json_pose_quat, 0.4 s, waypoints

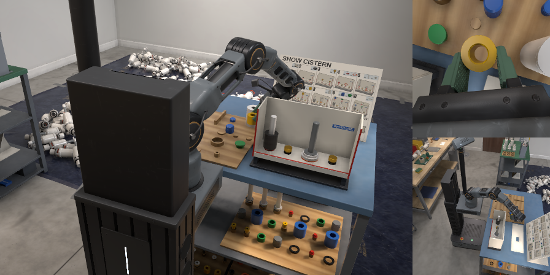R 546 -123 94, -23 58 -78, 93 36 -1, 42. Base. Camera -730 -365 701, 83 29 -48, 35 -94 3
{"arm": {"position": [0.546, -0.123, 0.094], "rotation": [0.273, -0.535, -0.779, -0.183], "gripper": 0.042}, "base": [0.000, 0.000, 0.000]}

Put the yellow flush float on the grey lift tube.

{"arm": {"position": [0.522, -0.219, 0.223], "rotation": [0.234, -0.670, -0.666, -0.230], "gripper": 0.032}}
